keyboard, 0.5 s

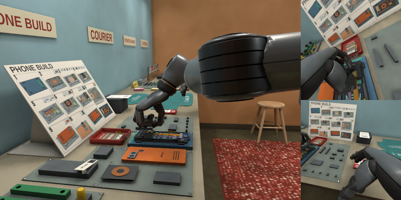R 197 173 940, -18 85 -50, -94 0 33, 96, tips 17 -13 122, 29 106 123, 6 107 125, -18 107 121. L -11 243 678, 3 100 1, 99 -3 10, 4, tips 17 -32 108, 25 -60 109, 6 -44 75, -13 -40 67. Base. Camera 1083, -1 21 98, 100 3 0

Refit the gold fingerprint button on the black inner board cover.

L> a2 e8 j1 x1
